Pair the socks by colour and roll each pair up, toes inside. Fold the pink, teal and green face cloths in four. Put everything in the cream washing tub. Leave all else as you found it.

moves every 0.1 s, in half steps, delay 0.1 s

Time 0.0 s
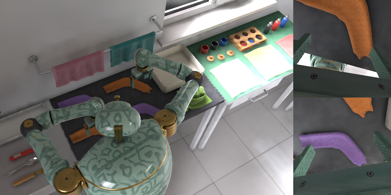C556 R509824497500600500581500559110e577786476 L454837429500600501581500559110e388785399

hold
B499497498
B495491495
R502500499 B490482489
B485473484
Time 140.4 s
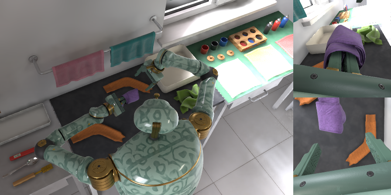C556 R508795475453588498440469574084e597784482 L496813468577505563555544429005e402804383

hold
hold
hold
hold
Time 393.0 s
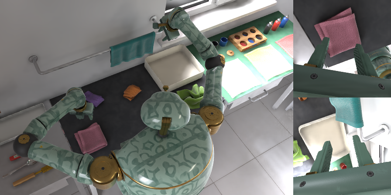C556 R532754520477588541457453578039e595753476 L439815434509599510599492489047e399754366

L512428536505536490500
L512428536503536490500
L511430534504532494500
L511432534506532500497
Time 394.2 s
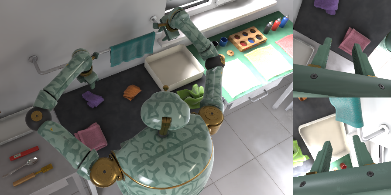C556 R532754520477588541457453578039e595753476 L446774457500598517571512431040e411735384

L508438538514526525500
L508440538514524525500
L508444533510522522500
L506452528509518518500
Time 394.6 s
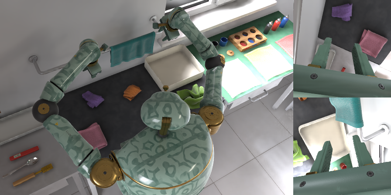C556 R532754520477588541457453578039e595753476 L447761465488595527555529421040e418729389

L506464521508514514500
L503476514505508509500
L502488506504504505500
hold
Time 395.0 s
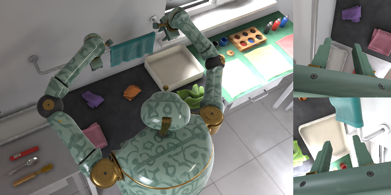C556 R532754520477588541457453578039e595753476 L448755469482593532545537418040e423726392

hold
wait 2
R499498498
R497498497 B500498500
R493498494 B500496500
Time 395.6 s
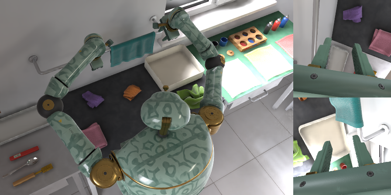C556 R532754520477588541457453578039e595753476 L448755469482593533544538419040e423726392

R492500495 B500494500
R489500494 B500493500
R486500492 B500492500
R485498489 B500491500
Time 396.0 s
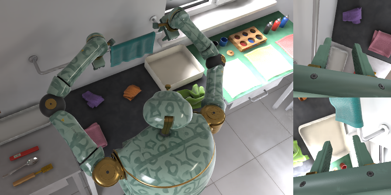C556 R532754520477588541457453578039e596753477 L451755470482593533544538419040e424726393

R482498487 B500490500
R480500486 B500488500
R477500485 B500487500
R477498485 B500486500
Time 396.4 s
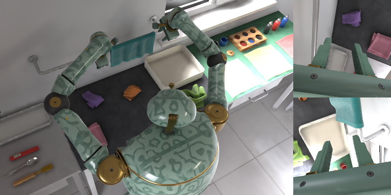C556 R532754520477588541457453578039e598752480 L455755472482593533544538419040e428726395

R475498484 B500485500
R472500483 B500484500
R472500483 B500484500
R472498483 B500484500
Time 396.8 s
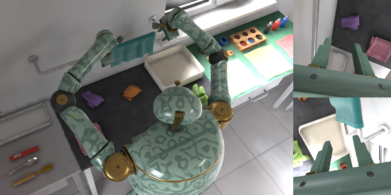C556 R532754520477588541458453578039e600750483 L460755475482593533544538419040e434726398

R469498482 B500483500
R469498482 B500482500
R472500483 B500482500
R472500483e475500501 B500483500
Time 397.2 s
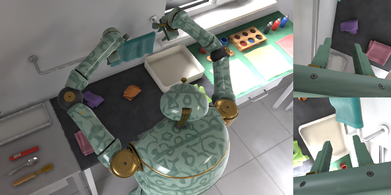C556 R532754520478588541457453578039e602749487 L466755479482593533544538419040e440726402

R469498482 B500483500
R467498481 B500483500
R472498483 B500484500
R475500484 B500484500
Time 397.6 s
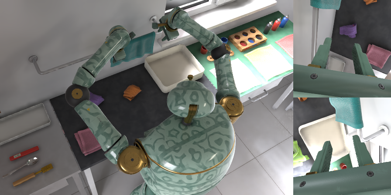C556 R532754520478588541457453578039e603748490 L473755482482593533544538419040e446726405

R475500484 B500485500
R475498484 B500486500
R477498485 B500487500
R480498486 B500488500
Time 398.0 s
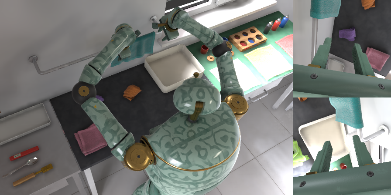C556 R532754520478588541458453578039e605746493 L478755485482593533544538419040e452726408

R480498488 B500488500
R483498489 B500490500
R486500490 B500491500
R486500492 B500493500
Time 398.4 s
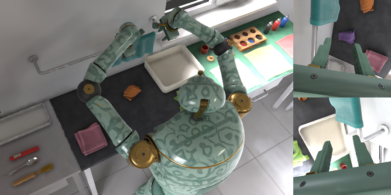C556 R532754520478588541458453578039e605745495 L482755487482593533544538419040e456726410

R489498494 B500494501
R493498494 B500496500
B500497500
R499500496
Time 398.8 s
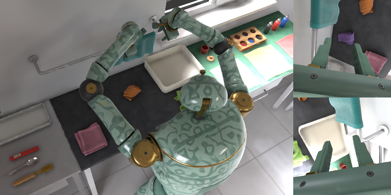C556 R532754520478588541458453577039e606745496 L484755488482593533544538419040e458726412

hold
hold
hold
hold
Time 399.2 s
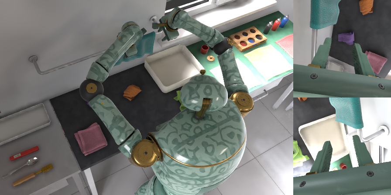C556 R532754520478588541457453577039e606745496 L484755488482593533544538419040e458726412

R498500505497500499500 L498500505
R494502511 L493500515
R488504520494500496500 L487500528497500499500
R485506529492500495500 L481500539
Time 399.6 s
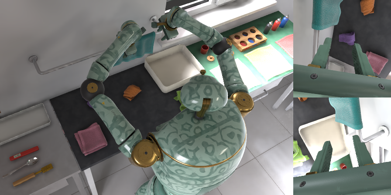C556 R531754522478589540457455578039e605745496 L483755491482593533544537419040e459726413

R480506538490500495500 L477502547497500499500
R476510543490500495500 L474506555
R475520542492500495500 L474514555499500498500
R476528539494500496500 L473522553
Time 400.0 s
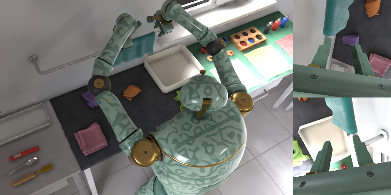C556 R527756530482593532455463581039e597745495 L478756501483594530545535418040e465729419

R481532533497502499500 L478526543
R487530527500502500500 L483526534
R492524518500500500500 L490522523
R494516511 L493516515
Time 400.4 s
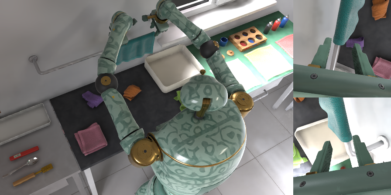C556 R523763537484594530455466583039e589747493 L474762509484594530545534417040e471733425

R496508506
hold
L502498499
hold
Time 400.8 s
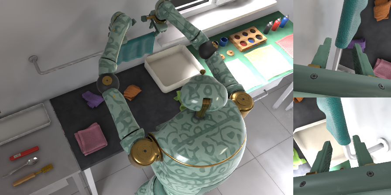C556 R522764538484594530455466582039e588748492 L473763511484594530545534418040e473735426

hold
R500502500506500504500 L500502500
R500506500514500508500 L498504501
R502510499521500511500 L496508501501500502500
R501512497527500515500 L496510501
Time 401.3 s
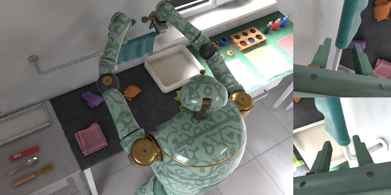C556 R522765538481592534456461581039e590751494 L473764511484594530545534418040e473735427

R499514498527502515500 L496514501
R497514499525502514500e530548506 L496514501503502501500
R495516504519500510500e513542501 L495516504
R495516508e508526499 L495518504
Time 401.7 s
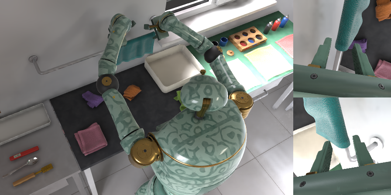C556 R522768538473582551461442572039e598761496 L472767512483593531544536418040e471737427

R494518511503500501500 L496522506
R492520514 L496522506
R493516509 L498516505
R496512506 L497512503
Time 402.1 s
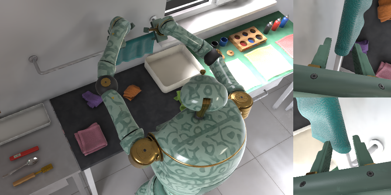C556 R520772540471579554463438569039e599765496 L471771513483593532544536418040e471739427

R499504503
hold
hold
hold
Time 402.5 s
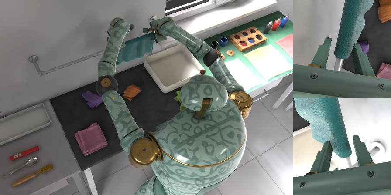C556 R520774541471579554463438569039e598765495 L471773514483593532544536418040e471740427

hold
R502500499500500500497 L502498499500500500497
hold
R500498500500500500497 L502500499500500500497
R499498498
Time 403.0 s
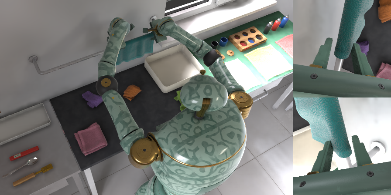C556 R520774542471579554463439569036e598765495 L471773514483593532544536418037e471740427

R499498498500500500497 L499500498500500500497
hold
R502498499500500500497 L501498497500500500497
hold
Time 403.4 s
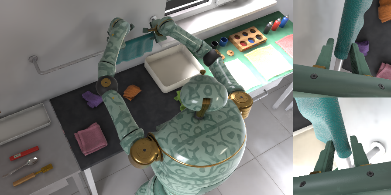C556 R520774542471579554463439569031e598765495 L471773514483593532544536418031e471740427

R501498497500500500497 L500498500500500500497
L500498500
R500500500500500500497 L500498500500500500497
R500500500
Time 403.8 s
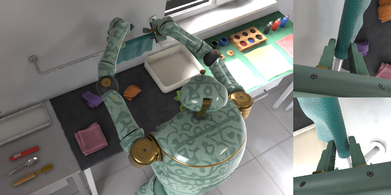C556 R520774541471579554463439570025e598765495 L471773514483593531544536418025e471740427

R500500500501500502497 L500498500500500500497
hold
R500500500500500500497 L500498500503500501497
hold
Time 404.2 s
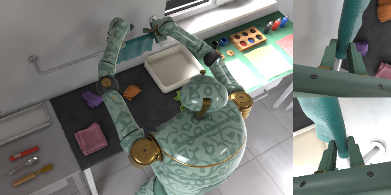C556 R520774541470579554463438569021e598766495 L471773514483594531544535417022e472740428

hold
R500498500 L500496500
L500496500500500500500
R501496497 L500494500
hold
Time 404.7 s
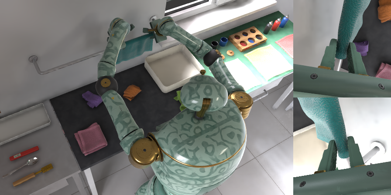C556 R520774541471579554463439569021e598765495 L471773514483593531544536418021e471740427

R501496497 L500492500
R501494497
R503494497 L499492498
R501494497 L499494498
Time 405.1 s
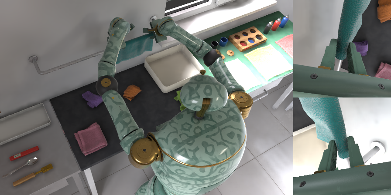C556 R520774541471579554463439569021e598765495 L471773513483594531544535418021e471740427

R501496497 L500496500500500500497
R501496497 L500498500
R501496497 L500498500501500502497
R501496497 L498498501
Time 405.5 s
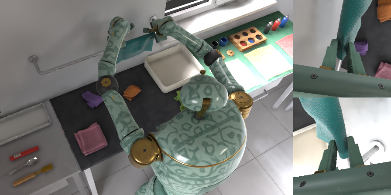C556 R520773541471579554463438569021e598765495 L471771513483594531544535417018e471739427

R501496497 L498498501500498500497
R501498497500500500497
R500498500 L500500500500500500497
R500498500500500500497
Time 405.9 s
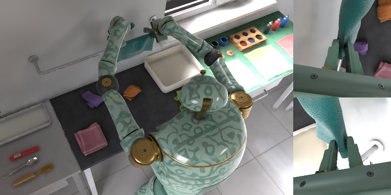C556 R521772540471579554463438569018e599765496 L471771513483593531545536418014e472739427

L500500500500500500497
R500500500500500500497
R500498500 L500500500500500500497
R500500500500500500497 L499498498
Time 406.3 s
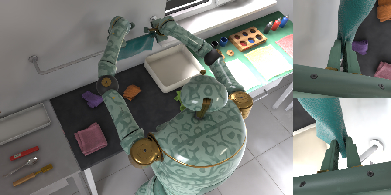C556 R521772540471579554463438569014e599764496 L471770513483593531545536418007e472739427

R500500500
R500502500500500500497
hold
L500500500500500500507
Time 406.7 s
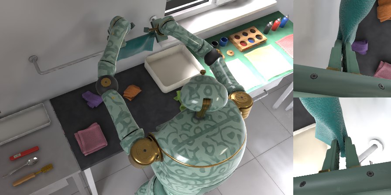C556 R521771540470579554463438569011e599764496 L471770513483593531544536418005e471739427

hold
hold
hold
hold
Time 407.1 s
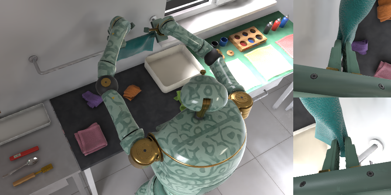C556 R521771540470579554463438569011e599764496 L471770513483593531544536418006e471739427

R499502503500500500494 L500498500500500500490
R500500500500500500494
hold
hold
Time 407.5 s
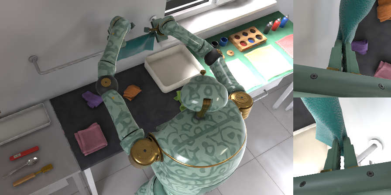C556 R521771539470579554463438569008e599764496 L471770513483593531544536418005e471739427

L502498499
hold
R500502500
R500500500 L500498500
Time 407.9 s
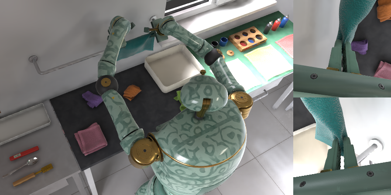C556 R521771539470579554463438569008e599764496 L471770513483593531544536418005e471739427

L500496500
R500498500
R501498497 L501496497
R501498497 L501496497
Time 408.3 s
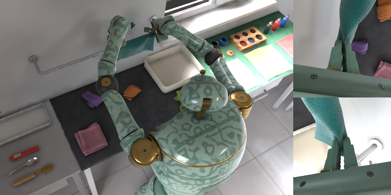C556 R521771539471579554463438569008e599764496 L471769513483593531544536418005e471738427

R501496497 L501494497
R502492495 L501492497
R502492495 L503490497
R502492495 L502490495
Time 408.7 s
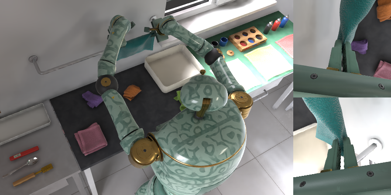C556 R521770539470579554463438569008e599764496 L471768512483593531544536418005e471738427

R503492492 L502490495
R505490492 L502488495
R504492494
hold
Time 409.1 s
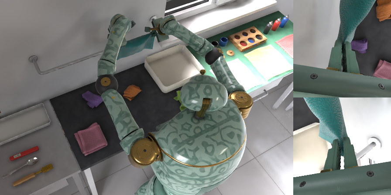C556 R522768538470579554463438569007e600763496 L472766512483593531544536418005e471737426

hold
hold
hold
L501498497
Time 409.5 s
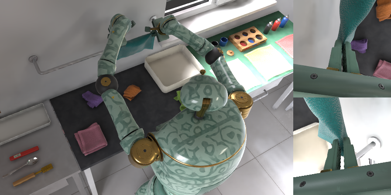C556 R522768538470579554463438569007e600763496 L472766512483593531544536418005e471737426

hold
hold
hold
hold
hold
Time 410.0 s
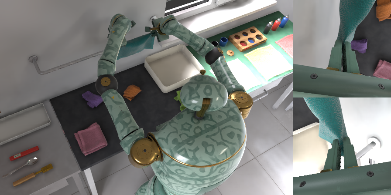C556 R522768538470579554463438569007e600763496 L472766512483593531544536418005e471737426

hold
hold
R502494495 L502494495
R505486492 L505488490503500501500
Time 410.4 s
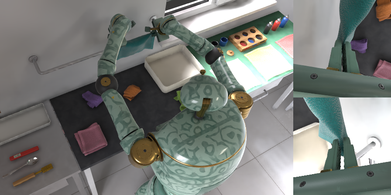C556 R522768538470579554463438569007e600763496 L472766512483593531544536418005e471737426

R508478486 L507480485505500502500
R509470484 L509476479508500503500
R511464479 L512468474508500505500
R513460473 L512464470508500505500
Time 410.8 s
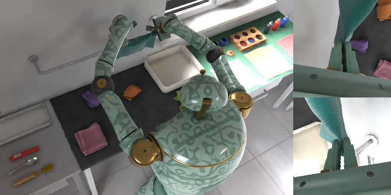C556 R523763535470579554463438569007e601760496 L473762508481591535544540420005e467735423

R516458470 L515464466508500505500
R519460465 L515464462508500505500
R519464461 L518466459508500503500
R520466456 L519468454507500502500
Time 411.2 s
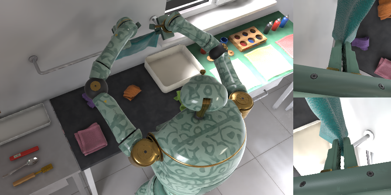C556 R527755528470579554463438569007e603754497 L476754501477588541542547422005e462731418

R519470454 L518472452505500502500
R520476452 L518476452503500503500
R520488452499498498500 L520490452503500503500
R522502451497498497500e523482500 L521502449
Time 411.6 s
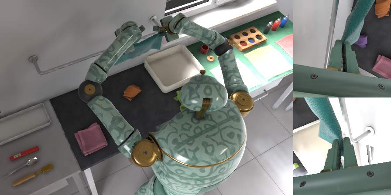C556 R531750519470578555463438569007e607747497 L480749492476586545541551424005e457727411

R521522449e520498501 L520522447503500501500
R520538452497502497500 L517538450
R517554455495500498500 L515554456
R515566460495500498500 L513564461497500499500
